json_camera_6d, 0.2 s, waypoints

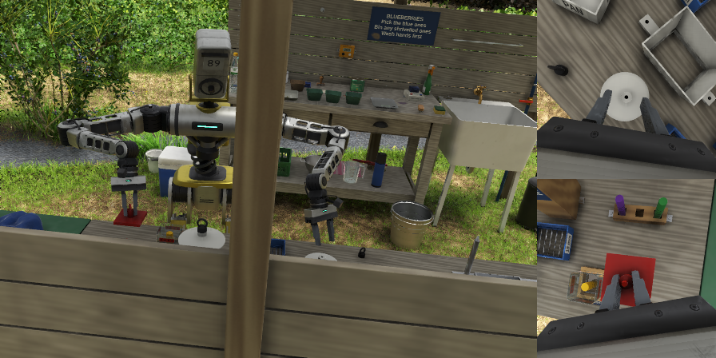R -464 111 1601, 5 100 3, -96 5 -28, 20. L 199 216 1684, 16 98 8, -84 18 -51, 51. Base. Camera 1012, 8 -90 -44
{"right": {"position": [-0.464, 0.111, 1.601], "rotation": [0.283, 0.019, -0.959, -0.958, 0.054, -0.282], "gripper": 0.020}, "left": {"position": [0.199, 0.216, 1.684], "rotation": [0.515, -0.012, -0.857, -0.843, 0.176, -0.509], "gripper": 0.051}, "base": [0.000, 0.000, 0.000]}

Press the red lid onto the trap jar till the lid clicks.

{"right": {"position": [-0.459, 0.112, 1.603], "rotation": [0.283, 0.018, -0.959, -0.958, 0.055, -0.282], "gripper": 0.007}, "left": {"position": [0.199, 0.215, 1.684], "rotation": [0.515, -0.012, -0.857, -0.843, 0.175, -0.509], "gripper": 0.051}, "base": [0.000, 0.000, 0.000]}
